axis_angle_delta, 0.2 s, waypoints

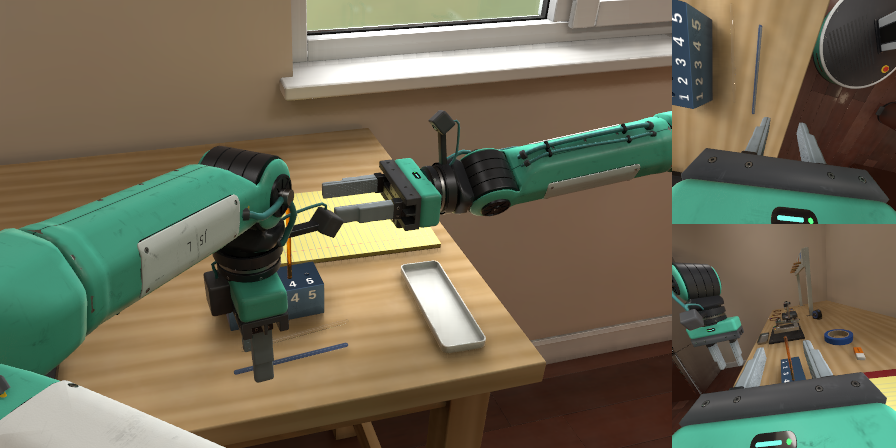R 605 -217 160, 64 77 -1, 77 -64 0, 55. L 562 -7 78, -1 -1 -100, -83 56 0, 40. Camera 179 387 582, 49 -70 -52, -81 -58 1

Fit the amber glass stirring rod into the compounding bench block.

right position: 1.2 1.4 -0.9; gripper: 2.8
left position: 0.0 0.0 0.0
